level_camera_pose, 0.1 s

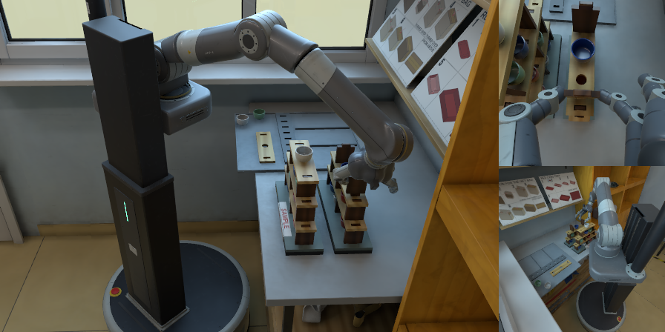R 312 791 1058, -2 81 59, 100 -1 4, 48, tips 0 -37 175, 30 95 176, 0 34 178, -30 95 176. Base. Camera 1015, 1 58 82, 100 -1 0
R578698514498581559600499504048t500500500i500500500m500500500r500500500 B500500500

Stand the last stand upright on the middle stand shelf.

R578699514499581559600499504033t500516496m500476493r500501499
